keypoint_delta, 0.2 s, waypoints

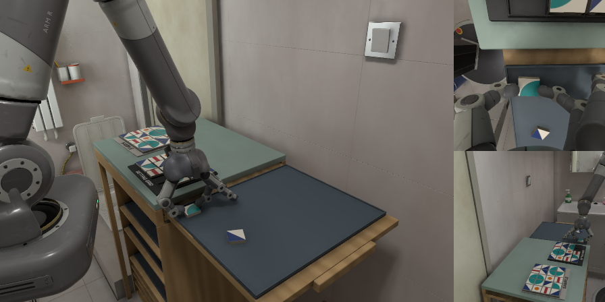R -113 495 740, 3 100 2, 84 -3 54, 32, tips 0 -30 158, 30 119 161, 0 25 160, -30 117 164. Base. Camera 1341, -1 41 91, 100 3 0

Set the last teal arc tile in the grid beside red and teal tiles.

R498481503513500508488501492t500502499i500495503m500497499r500501499 B500500500
